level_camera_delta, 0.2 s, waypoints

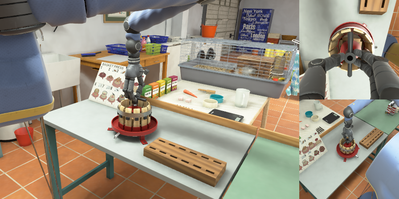R -60 407 1162, 5 100 4, -58 6 -82, 21, tips 0 -22 176, 15 21 178, -15 22 177. Base. Camera 1415, 1 34 94, 100 -4 0

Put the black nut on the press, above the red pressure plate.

R499502499500506500485t500533483i500472488m500474489 B500500500
